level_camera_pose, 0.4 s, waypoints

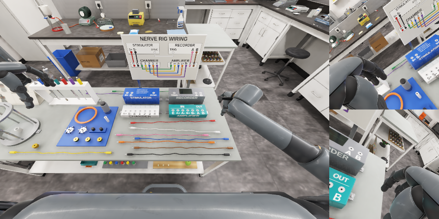R 333 505 417, 1 100 0, 27 0 96, 52, tips 17 -3 124, 27 88 123, 6 44 75, -13 41 67. L -418 264 278, 5 100 2, -1 2 -100, 83, tips 17 3 124, 28 -95 125, 6 -96 125, -13 -40 67. Base. Head 0 52. Camera 663, 0 79 62, 100 0 0
R583626354501600500527500596052t500500500i500500500m500500500r500500500 L396566320505600502499502400083t500500500i500500500m500500500r500500500 B500500500 E500500

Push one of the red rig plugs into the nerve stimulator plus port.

R583632354501600500527500596025t500520484i498482486r500501500 L416573332514599505498506400058t500492500i498518500m500520500 E501500
